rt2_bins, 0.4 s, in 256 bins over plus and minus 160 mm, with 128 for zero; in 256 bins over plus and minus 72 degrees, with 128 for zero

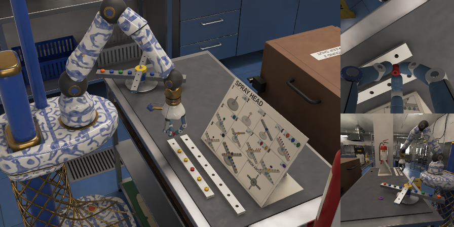R 385 -217 83, 0 0 -100, 87 50 0, 11, tips 0 -17 145, 11 5 146, -11 6 146. Base. Camera -191 -1420 1206, 34 72 -61, 91 -43 0

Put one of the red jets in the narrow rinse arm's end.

0 140 184 144 128 128 128 255 128 128 128 128 128 128 128 128 128 128 128 128
